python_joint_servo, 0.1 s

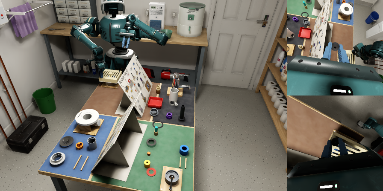R joints 103 -1 -114 64 -67 75 108, 515 38 107, 0 0 -100, -75 -66 1, 22. L joints 90 55 -52 117 -107 101 51, 485 244 357, 66 -4 -75, -5 -100 0, 21. Torso joints 375. Base. Camera 1856 712 957, -79 -19 -58, -23 97 0
right.servo_j([1.790, -0.023, -1.991, 1.124, -1.174, 1.303, 1.891])
right.gripper.move(0.022)
left.servo_j([1.575, 0.958, -0.900, 2.047, -1.876, 1.761, 0.887])
left.gripper.move(0.021)
torso.move(0.375)
base.move(0.000, 0.000, 0.000)

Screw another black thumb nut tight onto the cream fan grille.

right.servo_j([1.798, -0.030, -2.004, 1.123, -1.166, 1.299, 2.014])
right.gripper.move(0.013)
left.gripper.move(0.001)
